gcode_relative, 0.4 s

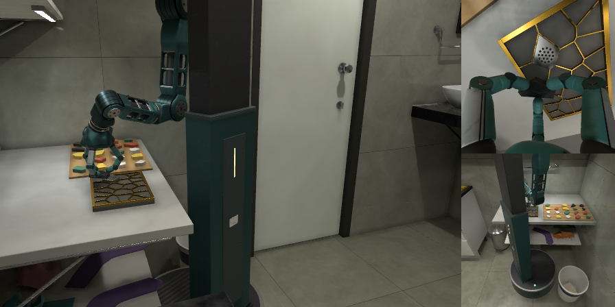R 130 302 57, 1 0 -100, -100 -6 -1, 33, tips 0 -25 136, 21 12 137, -23 13 137. Base. Camera -887 925 470, 59 -75 -29, -78 -62 1

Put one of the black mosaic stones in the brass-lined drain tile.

G91 G1 X-32.6 Y10.8 Z-12.7 A-0.3 B-0.2 C1.6 S18.7
